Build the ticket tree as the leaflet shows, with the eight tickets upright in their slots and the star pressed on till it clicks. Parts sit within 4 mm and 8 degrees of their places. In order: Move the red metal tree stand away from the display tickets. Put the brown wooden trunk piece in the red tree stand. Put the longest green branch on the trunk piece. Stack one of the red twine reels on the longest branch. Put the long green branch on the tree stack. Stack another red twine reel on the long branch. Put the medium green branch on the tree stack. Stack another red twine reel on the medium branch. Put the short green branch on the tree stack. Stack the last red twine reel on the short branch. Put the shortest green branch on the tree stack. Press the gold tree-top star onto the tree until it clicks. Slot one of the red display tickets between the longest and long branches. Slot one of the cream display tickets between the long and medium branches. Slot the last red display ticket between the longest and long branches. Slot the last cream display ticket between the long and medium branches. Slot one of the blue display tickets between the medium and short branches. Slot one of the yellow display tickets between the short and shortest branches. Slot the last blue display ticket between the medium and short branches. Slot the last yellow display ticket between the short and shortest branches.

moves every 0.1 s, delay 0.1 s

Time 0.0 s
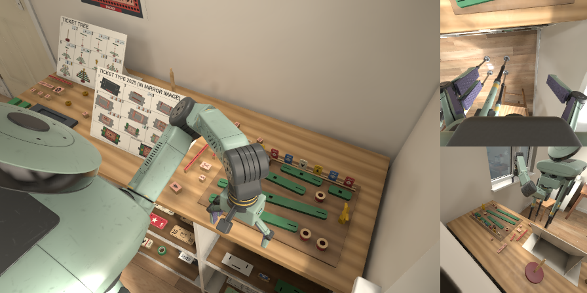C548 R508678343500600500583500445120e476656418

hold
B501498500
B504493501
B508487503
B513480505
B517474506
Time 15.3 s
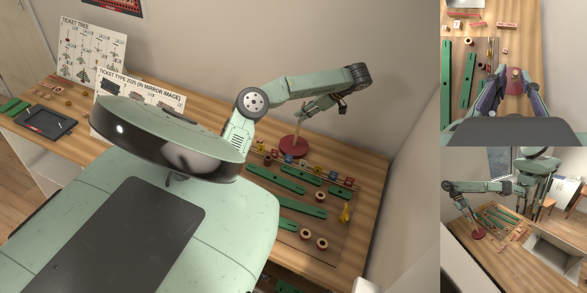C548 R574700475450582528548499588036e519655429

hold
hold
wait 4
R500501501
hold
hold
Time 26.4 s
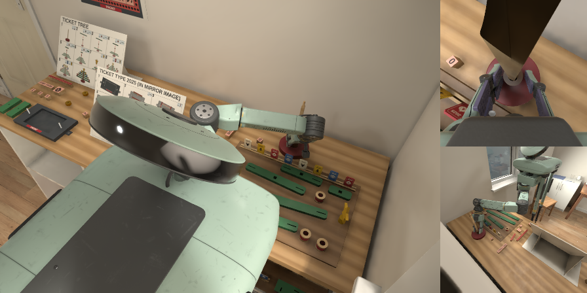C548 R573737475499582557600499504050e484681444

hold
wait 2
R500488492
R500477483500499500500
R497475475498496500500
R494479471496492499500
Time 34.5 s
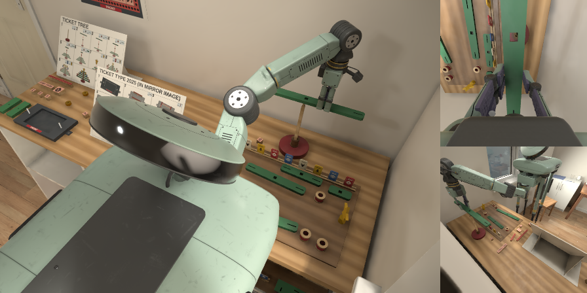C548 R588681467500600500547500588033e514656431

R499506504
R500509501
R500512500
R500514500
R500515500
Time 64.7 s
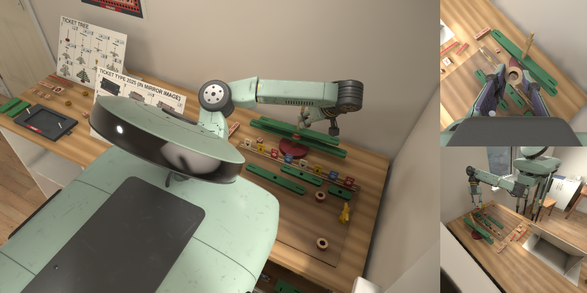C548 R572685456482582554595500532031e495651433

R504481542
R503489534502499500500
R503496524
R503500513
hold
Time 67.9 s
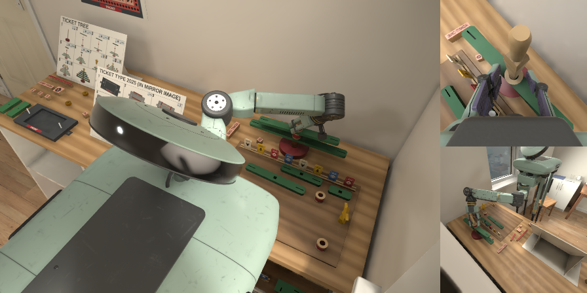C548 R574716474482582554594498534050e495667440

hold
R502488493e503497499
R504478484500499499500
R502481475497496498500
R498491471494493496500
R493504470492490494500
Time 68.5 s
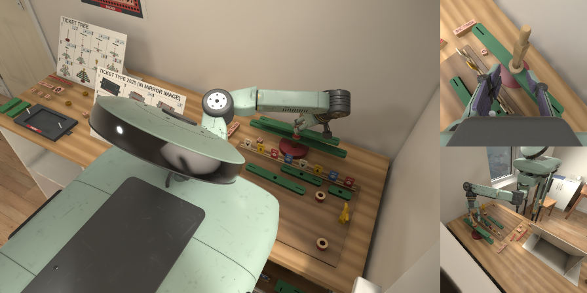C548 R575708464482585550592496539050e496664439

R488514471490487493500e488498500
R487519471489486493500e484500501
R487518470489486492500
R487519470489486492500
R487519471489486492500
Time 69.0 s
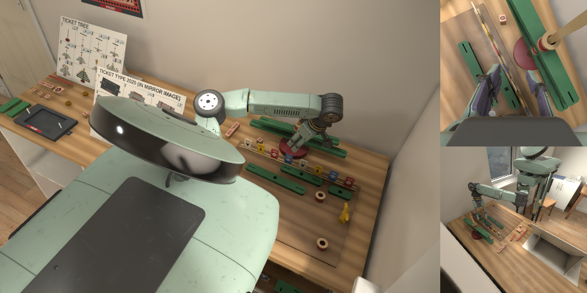C548 R567718447486595527577493563050e488667440

R487520471489487492500e478505501
R488519471489487492500e476501499
R488518471489486492500e476510501
R488518471488486492500e475517502
R489516475490489493500
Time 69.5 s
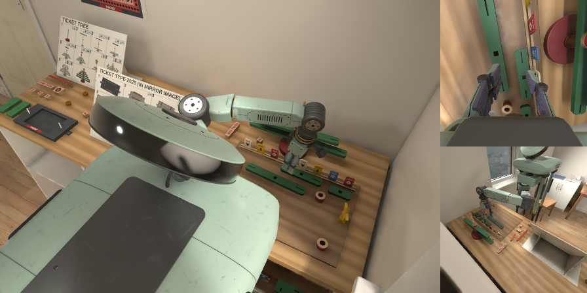C548 R561727433495600508560497580050e475672441

R491513480492491495500
R495507488495495497500
hold
hold
hold
hold
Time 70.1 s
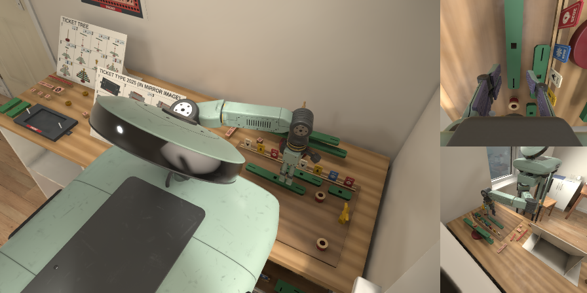C548 R559730427500600500553500585050e470676441

R500501500
hold
hold
hold
R500510500
R501521500
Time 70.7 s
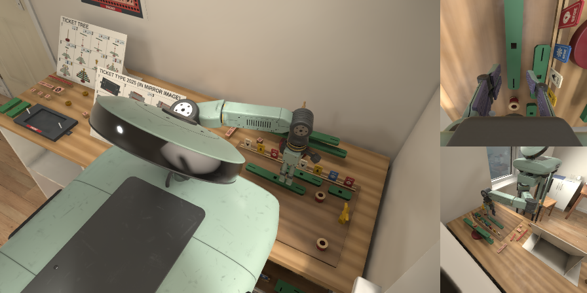C548 R559732427500600500553500585050e470677441

R501525500
R500522500
R500516500
R500511500
R500506500
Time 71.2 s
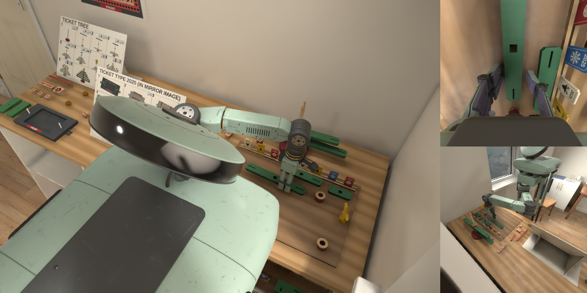C548 R559743427500600500554500584050e470682442

R500502499500499500500
hold
R500499500500500500470
hold
hold
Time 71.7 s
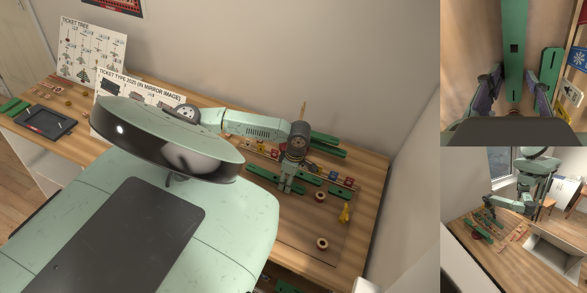C548 R559743427500600500553500585043e470682442

hold
hold
hold
hold
hold
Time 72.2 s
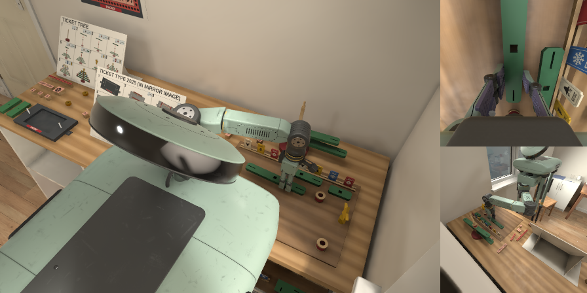C548 R559743427500600500553500585033e470682442

hold
hold
R500486500
R501472501
R505462506
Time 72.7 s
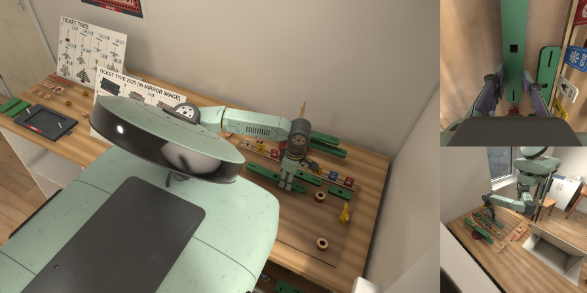C548 R559735427500600500553500585033e470679442

R511459511500499500500
R517459517500498501500
R521458523500497501500
R524459525500497500500
R525459525501497500500
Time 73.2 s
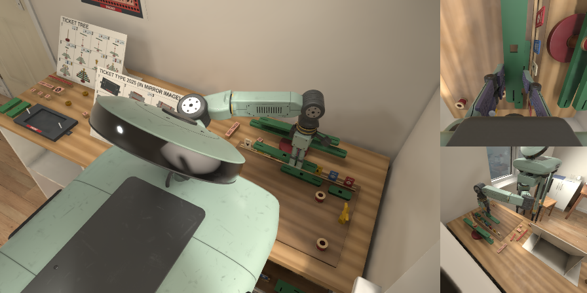C548 R569714437500600499550501587033e480669441

R524460525501497500500
R524460525501497499500
R524459526501497499500
R524459526501498500500
R524461526501498500500
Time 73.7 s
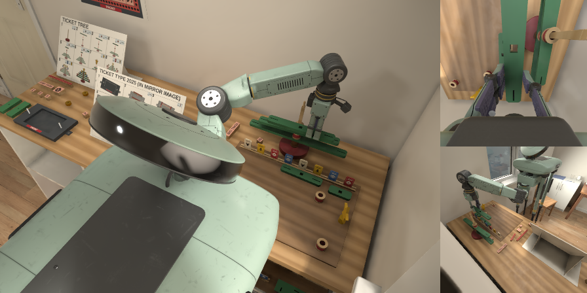C548 R582692451500600499545501589033e497659437

R524464524501497500500
R520474520502497500500
R514486515502498500500
R507495509
R502499504
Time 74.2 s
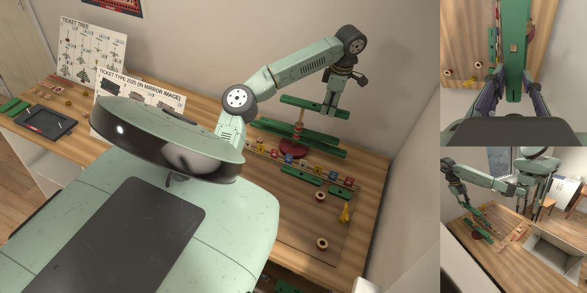C548 R591680460500600500542500591033e513655431

hold
hold
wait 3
R496500507
R492500514
R490500518
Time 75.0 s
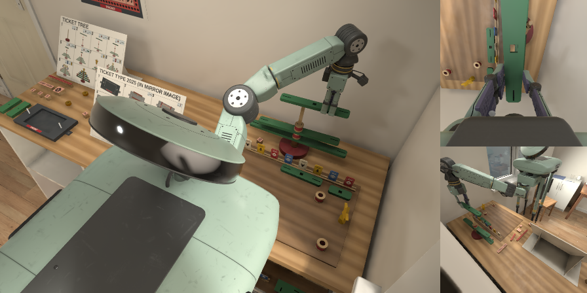C548 R589680463500600500542500591033e512655431

R491500517
R492500515
R493501512
R496503507
R499506503
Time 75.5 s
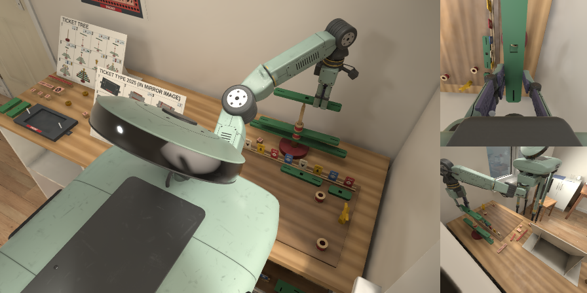C548 R585681470500600500542500591033e511656432

R500511501
R500514500
R500515500
R500515500
R499518500
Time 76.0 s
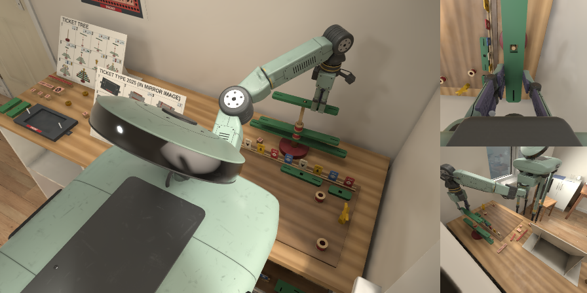C548 R585688470500600500542500591033e508659434

R500523500
R501530500
R500534500
R500533500
R500527500
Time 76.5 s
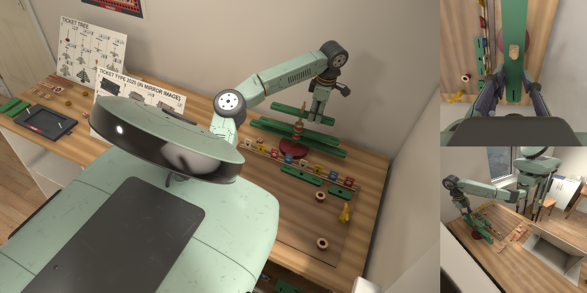C548 R585704470500600500542500591033e504666438

R500519500
R500513500500500500513
R500507500
hold
hold
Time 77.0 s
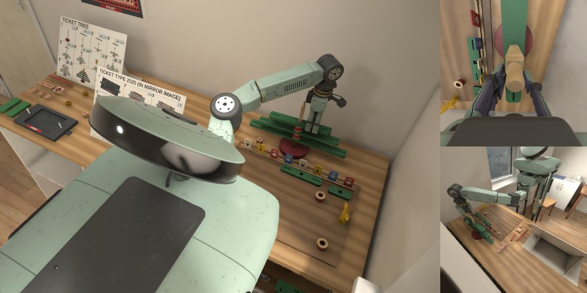C548 R585711470500600500542500591042e502669440

hold
hold
R500485499
R500473497501502500500
R500481485504507502500
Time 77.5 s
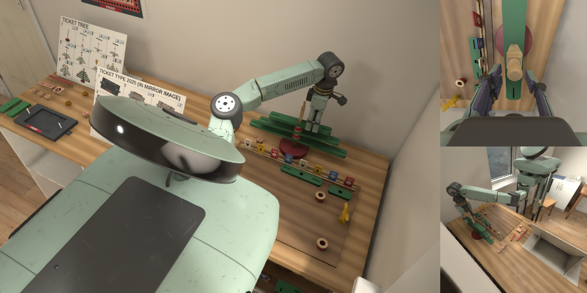C548 R585705470500600501543499590046e503666439

R500497472506512505500
R501508466507515506500
R500512465508517506500
R500514464508517505500
R500515463508517505500
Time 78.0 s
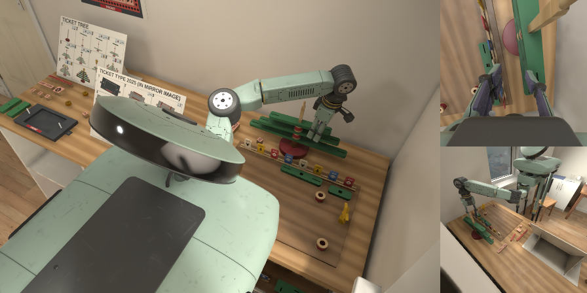C548 R585708452493598516566492574046e500663438

R500515463507516506500
R500514465507516506500
R501514464507516506500
R501514464508516505503
R501514464508516505500
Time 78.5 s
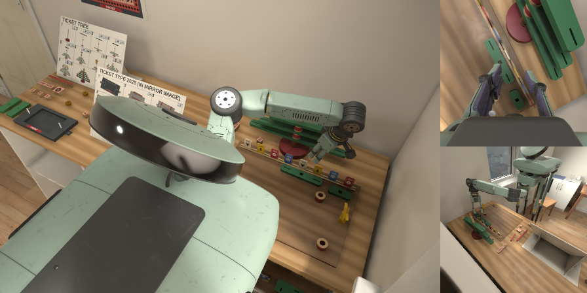C548 R585716432491594534587491549047e504660436

R500514465507516506500
R500515464507517506500e519500495
R501514464508516506500
R501514464508516505500
R501513465507516505500
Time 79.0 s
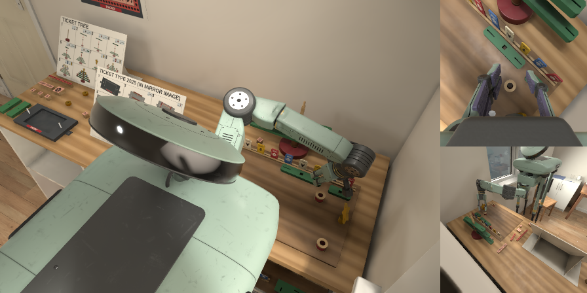C548 R585724413495586550598495519049e515658432

R500512470506514505500
R500510476505511504500
R500505487503506502500
R500501496
R500500499
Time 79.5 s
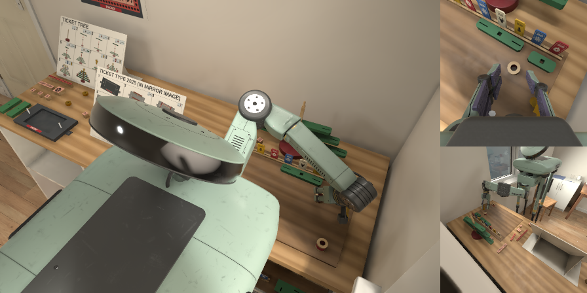C548 R585728403499582558600500502049e523657428

hold
hold
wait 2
R500508511
R500516521500499500500
R500523518
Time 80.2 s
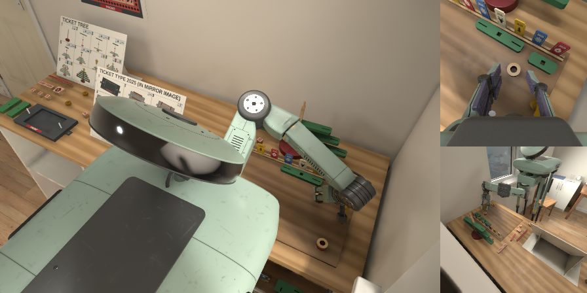C548 R586732408498582557600500503049e521659430

R500526510
R500522504500500500500
R500514501
R500506500
hold
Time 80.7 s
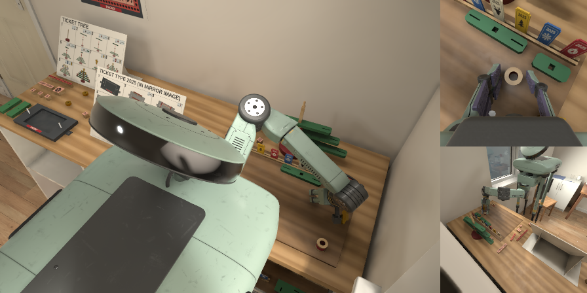C548 R586740410498582557600500503049e522664432

R500500499
R500500499500500500469
R500500500
hold
hold
hold
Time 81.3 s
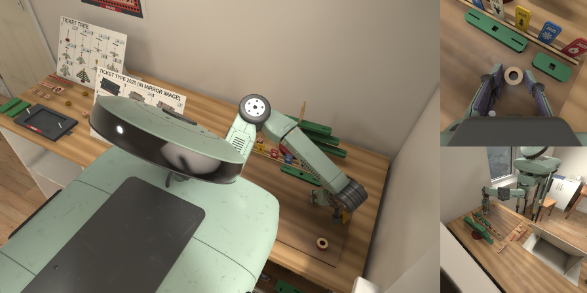C548 R586741410498582557600500503034e522664432

hold
hold
hold
hold
hold
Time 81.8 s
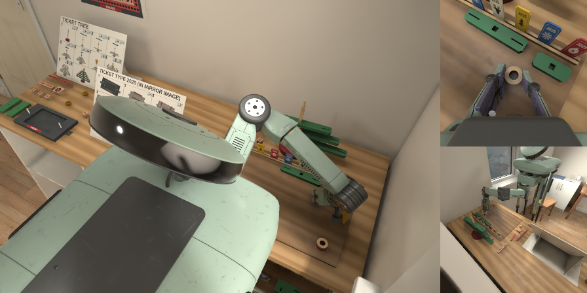C548 R586741410498582557600500503027e522664432

R500485500
R500470502
R498461510500498500500
R496459519500497500500e478484501
R493459529500496500500
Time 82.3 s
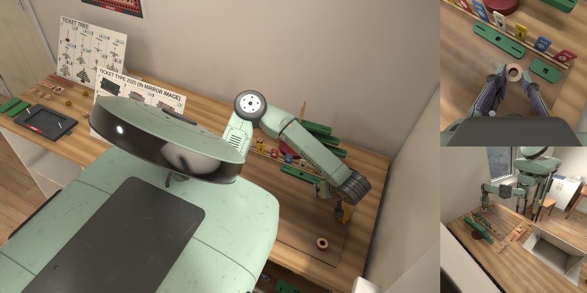C548 R585728412497582557600500505028e515657431

R492459536500494500500
R491461539500494500500
R491462539501494501500
R491461540501494501500
R492463539501494500500
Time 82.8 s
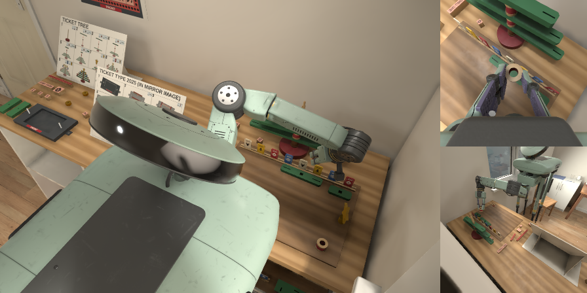C548 R581706432491582556599500515028e501650431

R492462540501494500500e487500502
R492464540501494500500e493507505
R492465544501493500500e495502502
R492467545501494500500
R493470545501494500500
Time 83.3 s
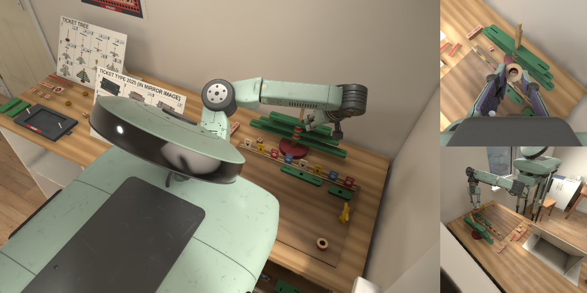C548 R576684457484583554596500528028e497649431

R494475546501494500500
R497488539501495500500
R499500528
R500504515502499500500
R500502505
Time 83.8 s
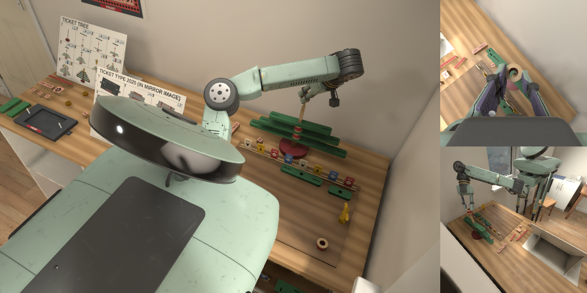C548 R574678474480582553594500535028e499649431

R500500500
hold
hold
hold
hold
R502501497500500501500
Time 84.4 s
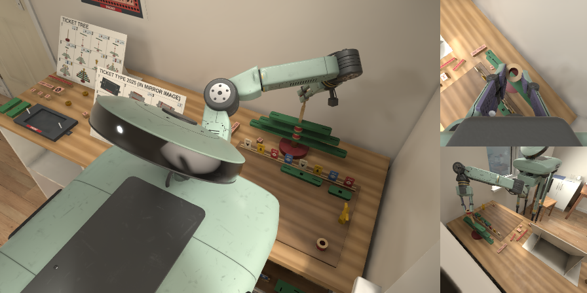C548 R574678475480582554594500535028e499649431

R503502494499500502500
R502504495
R501507498
R500511500
R500513500
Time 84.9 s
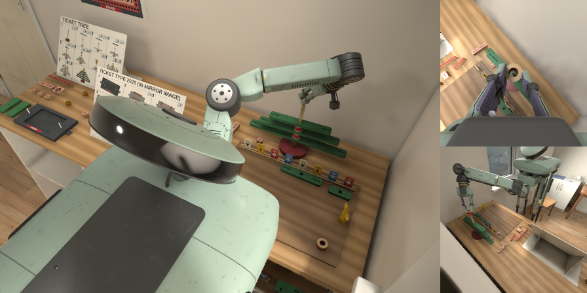C548 R575682473479582553594502535028e500650431

R500514500
R500514500
R500515500
R500519500
R500526500
